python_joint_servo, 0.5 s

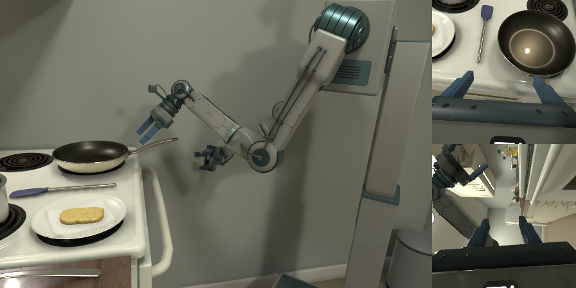R joints 33 -15 18 88 -92 139, 534 153 922, -18 96 21, 3 21 -98, 54. L joints 19 8 101 -23 -88 41, 644 394 1058, 46 51 -73, 74 -67 0, 110. Torso joints 931. Camera -90 1184 1363, 46 -84 -29, -87 -50 5
right.servo_j([0.584, -0.256, 0.318, 1.539, -1.602, 2.427])
right.gripper.move(0.054)
left.servo_j([0.327, 0.132, 1.756, -0.407, -1.531, 0.724])
left.gripper.move(0.110)
torso.move(0.931)

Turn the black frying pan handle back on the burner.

right.servo_j([0.573, -0.254, 0.326, 1.547, -1.601, 2.412])
left.servo_j([0.426, -0.172, 1.597, -0.710, -1.490, 0.760])
